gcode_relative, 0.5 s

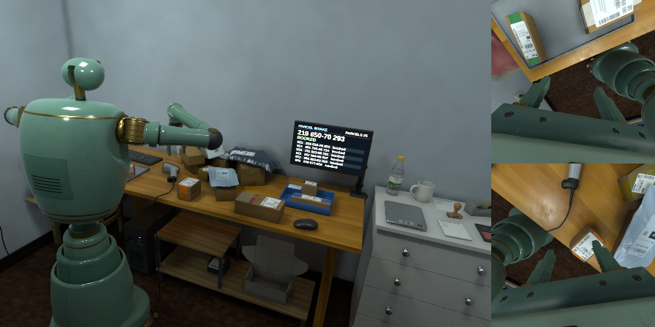R 394 -268 229, 0 0 -100, 72 -70 0, 67. L 398 274 226, 0 0 -100, -71 -70 0, 80. Base. Camera -1022 -894 786, 91 17 -37, 21 -98 6

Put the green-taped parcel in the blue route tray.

T1 G91 G1 X0.0 Y0.3 Z0.1
T2 G91 G1 X0.0 Y0.3 Z-0.1
M100 (base) 7.3 60.0 2.3
